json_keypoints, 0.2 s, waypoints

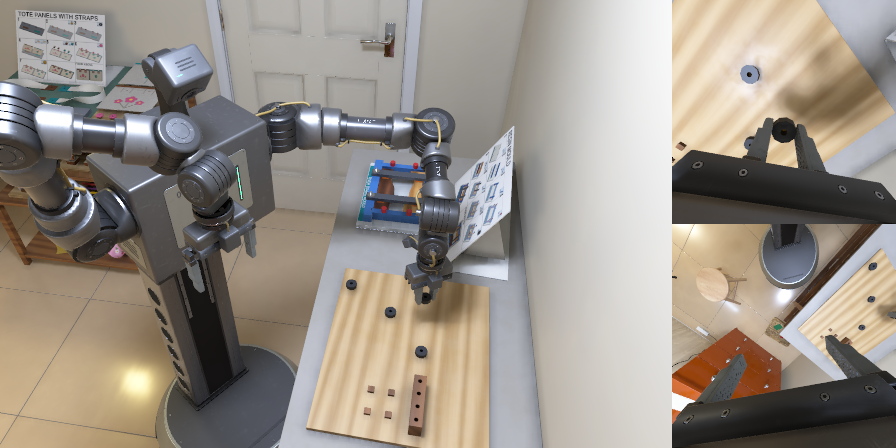R 364 -131 495, 0 0 -100, 0 100 0, 110. L 498 351 113, 0 0 -100, 42 91 0, 31. Base. Camera 1041 -512 1282, -52 52 -67, 71 70 -1
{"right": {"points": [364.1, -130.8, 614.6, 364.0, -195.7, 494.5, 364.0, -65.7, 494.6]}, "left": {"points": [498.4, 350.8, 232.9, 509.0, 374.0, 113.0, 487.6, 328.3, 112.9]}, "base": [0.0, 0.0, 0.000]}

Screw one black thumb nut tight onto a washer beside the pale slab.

{"right": {"points": [364.2, -130.3, 614.5, 364.2, -195.2, 494.4, 364.1, -65.2, 494.5]}, "left": {"points": [498.4, 351.0, 233.1, 506.6, 368.7, 113.2, 490.2, 333.9, 113.1]}}
